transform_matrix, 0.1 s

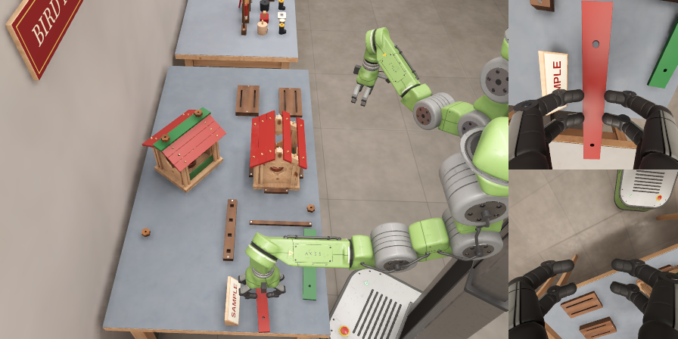R 466 -421 203, 0 0 -100, -10 99 0, 48, tips 18 -32 131, 18 32 131, -18 32 131, -18 -32 130. L 418 395 92, 1 0 -100, -81 -58 -1, 25, tips 18 21 130, 18 -20 130, -18 -20 130, -18 21 131. Base. Camera 199 816 1254, 32 -54 -78, -85 -53 1
right matrix: -0.995 -0.100 0.005 0.466 -0.101 0.995 -0.002 -0.421 -0.005 -0.002 -1.000 0.203; gripper: 0.048; thumb: 0.018 -0.032 0.131; index: 0.018 0.032 0.131; middle: -0.018 0.032 0.131; ring: -0.018 -0.032 0.130
left matrix: 0.580 -0.815 0.005 0.418 -0.815 -0.580 0.004 0.395 0.000 -0.006 -1.000 0.092; gripper: 0.025; thumb: 0.018 0.021 0.130; index: 0.018 -0.020 0.130; middle: -0.018 -0.020 0.130; ring: -0.018 0.021 0.131
base: 0.000 0.000 0.000

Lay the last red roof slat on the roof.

right matrix: -0.995 -0.101 -0.001 0.471 -0.101 0.995 0.000 -0.422 0.001 0.000 -1.000 0.200
left matrix: 0.579 -0.815 0.000 0.423 -0.815 -0.579 0.006 0.394 -0.005 -0.003 -1.000 0.093; gripper: 0.010; thumb: 0.018 0.017 0.128; index: 0.018 -0.011 0.126; middle: -0.018 -0.009 0.125; ring: -0.018 0.009 0.125
